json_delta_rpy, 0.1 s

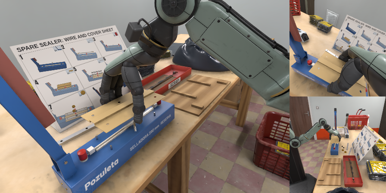R 93 579 121, -24 6 -97, 43 90 -5, 87, tips 21 2 149, 27 113 151, 6 102 150, -17 106 146. Base. Camera -239 406 352, 83 28 -48, 27 -96 -9

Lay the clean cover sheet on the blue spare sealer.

{"arm": {"position": {"x": -1.1, "y": 0.7, "z": -7.5}, "grip": 0.62}}
